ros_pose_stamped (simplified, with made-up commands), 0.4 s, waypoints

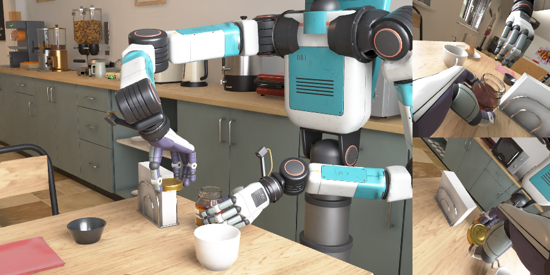R 455 -87 130, 0 0 -100, -97 -25 0, 51, tips 16 15 122, 21 81 123, 4 81 123, -12 73 120, -28 75 108. L 348 -75 45, 53 -73 -42, -81 -59 0, 62, tips 16 -8 123, 21 -84 123, 4 -85 123, -12 -83 119, -28 -79 106. Camera 1060 774 437, -62 -76 -19, -77 64 0
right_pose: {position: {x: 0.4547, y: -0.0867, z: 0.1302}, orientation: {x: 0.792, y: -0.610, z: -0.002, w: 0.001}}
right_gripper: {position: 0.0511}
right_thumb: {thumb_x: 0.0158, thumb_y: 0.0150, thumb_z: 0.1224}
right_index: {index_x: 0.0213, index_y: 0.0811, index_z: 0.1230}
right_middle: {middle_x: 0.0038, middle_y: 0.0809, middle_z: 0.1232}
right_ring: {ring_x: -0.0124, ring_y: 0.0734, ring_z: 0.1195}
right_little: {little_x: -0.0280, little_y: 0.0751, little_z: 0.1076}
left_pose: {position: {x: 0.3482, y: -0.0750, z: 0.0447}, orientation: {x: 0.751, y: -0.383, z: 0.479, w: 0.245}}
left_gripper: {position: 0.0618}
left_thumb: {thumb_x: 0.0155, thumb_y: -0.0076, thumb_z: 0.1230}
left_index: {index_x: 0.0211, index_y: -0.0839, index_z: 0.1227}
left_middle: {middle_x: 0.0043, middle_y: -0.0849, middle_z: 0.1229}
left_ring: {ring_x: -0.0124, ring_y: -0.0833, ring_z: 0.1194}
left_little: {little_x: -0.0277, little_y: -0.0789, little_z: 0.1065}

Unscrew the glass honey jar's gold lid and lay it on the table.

right_pose: {position: {x: 0.5001, y: -0.0903, z: 0.0738}, orientation: {x: 0.642, y: -0.766, z: -0.001, w: 0.001}}
right_gripper: {position: 0.0362}
right_thumb: {thumb_x: 0.0188, thumb_y: 0.0514, thumb_z: 0.1099}
right_index: {index_x: 0.0197, index_y: 0.0521, index_z: 0.1180}
right_middle: {middle_x: 0.0052, middle_y: 0.0666, middle_z: 0.1202}
right_ring: {ring_x: -0.0123, ring_y: 0.0733, ring_z: 0.1195}
left_pose: {position: {x: 0.3478, y: -0.0750, z: 0.0447}, orientation: {x: 0.751, y: -0.383, z: 0.479, w: 0.245}}
left_gripper: {position: 0.0465}
left_thumb: {thumb_x: 0.0151, thumb_y: -0.0376, thumb_z: 0.1160}
left_index: {index_x: 0.0205, index_y: -0.0606, index_z: 0.1207}
left_middle: {middle_x: 0.0044, middle_y: -0.0760, middle_z: 0.1218}
left_ring: {ring_x: -0.0121, ring_y: -0.0775, ring_z: 0.1192}
